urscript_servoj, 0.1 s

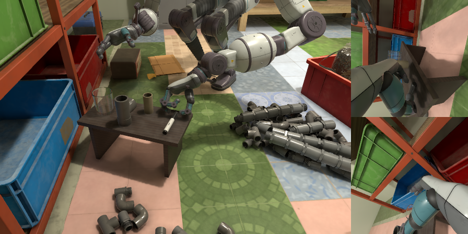R joints 46 26 -37 123 -31 -48 145, 735 -22 413, 68 71 -19, 67 -71 -22, 119, tips 21 -14 152, 30 130 154, 6 130 155. L joints 41 45 -23 109 25 -27 -45, 732 297 221, 66 29 -69, -39 92 0, 19, tips 24 -30 133, 25 -86 135, 9 -54 93. Torso joints 23. Camera 1342 839 783, -62 -54 -58, -66 75 0
servoj([0.8038, 0.4466, -0.6445, 2.1419, -0.5417, -0.8368, 2.5393]) # right
rq_move(0) # right
set_thumb([0.021, -0.014, 0.152]) # right
set_index([0.030, 0.130, 0.154]) # right
set_middle([0.006, 0.130, 0.155]) # right
servoj([0.7228, 0.7899, -0.4011, 1.9009, 0.4428, -0.4709, -0.7928]) # left
rq_move(213) # left
set_thumb([0.024, -0.030, 0.133]) # left
set_index([0.025, -0.086, 0.135]) # left
set_middle([0.009, -0.054, 0.093]) # left
set_torso([0.023])

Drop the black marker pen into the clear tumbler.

servoj([0.8036, 0.4472, -0.6439, 2.1419, -0.5413, -0.8355, 2.5398]) # right
servoj([0.7411, 0.7848, -0.4125, 1.8706, 0.4517, -0.4571, -0.7975]) # left
set_index([0.025, -0.085, 0.135]) # left
set_middle([0.009, -0.055, 0.093]) # left
